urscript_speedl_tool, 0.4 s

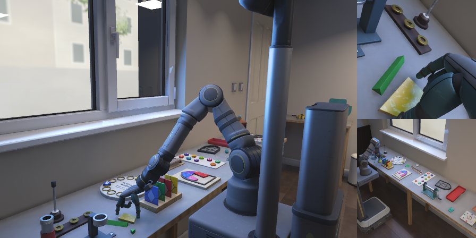R -177 502 871, -4 98 -17, -97 0 25, 48, tips 12 -2 105, 12 81 106, 5 36 62. Base. Camera 524, 0 16 99, 100 -2 0

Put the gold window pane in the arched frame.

speedl(in_tool([0.000, 0.000, 0.010, 0.00, 0.00, 0.00]), a=5)
rq_move(125)
set_thumb([0.000, 0.006, 0.000])
set_index([0.000, -0.009, 0.000])
set_middle([0.000, 0.000, 0.000])
set_base([0.000, 0.000, 0.000])
